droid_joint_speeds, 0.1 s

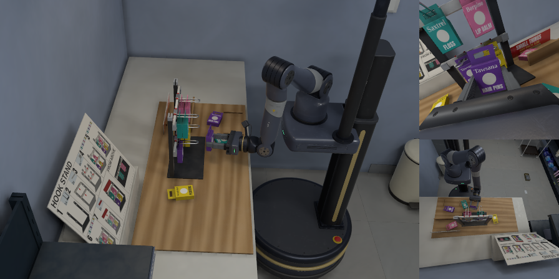R joints -50 64 108 -118 82 0, 492 208 99, 98 -20 -7, -20 -97 -11, 55. Torso joints 554. Base. Camera 498 1584 1277, 0 -76 -65, -100 -3 3

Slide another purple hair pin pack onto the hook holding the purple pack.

[0.06, 0.24, -0.34, -0.67, 0.00, -0.39, 0.52, 0.001, 0.000, 0.000, 0.00]
